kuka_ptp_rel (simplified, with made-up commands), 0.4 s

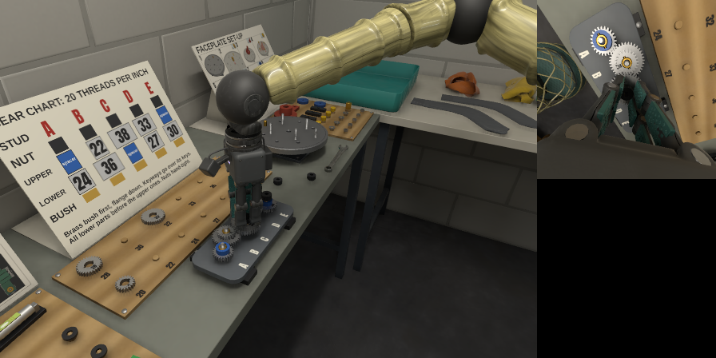R joints 107 30 70 101 -78 -76 8, 740 -32 69, 0 0 -100, 85 -52 0, 19. Torso joints 565. Camera 356 402 509, 51 -67 -53, -79 -61 1

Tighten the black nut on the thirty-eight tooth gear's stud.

PTP_REL {A1 2.58, A2 -0.78, A3 -3.32, A4 0.22, A5 2.05, A6 2.39, A7 43.78}
GRIP(0.0)
SET_torso({t1 -0.9})
